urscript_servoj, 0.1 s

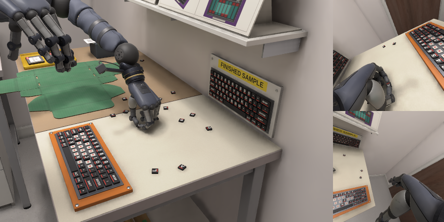R joints 110 13 -81 97 -106 97 -99, 517 34 313, 0 0 -100, 100 0 0, 96, tips 15 -12 123, 21 106 124, 4 106 125, -13 107 122, -28 104 102. L joints 86 67 -110 89 107 -32 -15, 558 340 2, -7 -13 -99, -88 47 0, 4, tips 17 -31 106, 18 -58 108, 7 -43 74, -10 -40 66, -21 -39 59. Torso joints 680. Base. Camera 891 -382 485, -29 83 -47, 95 32 0
servoj([1.9119, 0.2337, -1.4109, 1.6846, -1.8565, 1.6870, -1.7315]) # right
rq_move(0) # right
set_thumb([0.015, -0.012, 0.123]) # right
set_index([0.021, 0.106, 0.124]) # right
set_middle([0.004, 0.106, 0.125]) # right
set_ring([-0.013, 0.107, 0.122]) # right
set_little([-0.028, 0.104, 0.102]) # right
servoj([1.5056, 1.1662, -1.9118, 1.5610, 1.8733, -0.5532, -0.2665]) # left
rq_move(244) # left
set_thumb([0.017, -0.031, 0.106]) # left
set_index([0.018, -0.058, 0.108]) # left
set_middle([0.007, -0.043, 0.074]) # left
set_ring([-0.010, -0.040, 0.066]) # left
set_little([-0.021, -0.039, 0.059]) # left
set_torso([0.680])
set_base([0.000, 0.000, 0.0000])

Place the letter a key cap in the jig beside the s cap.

servoj([1.9120, 0.2347, -1.4106, 1.6856, -1.8563, 1.6871, -1.7314]) # right
servoj([1.5202, 1.1866, -1.8516, 1.5826, 1.9532, -0.6665, -0.4218]) # left
rq_move(255) # left
set_thumb([0.018, -0.035, 0.105]) # left
set_index([0.019, -0.054, 0.106]) # left
set_middle([0.007, -0.043, 0.071]) # left
set_ring([-0.010, -0.040, 0.063]) # left
set_little([-0.021, -0.039, 0.056]) # left
set_base([0.000, 0.000, -0.0003])
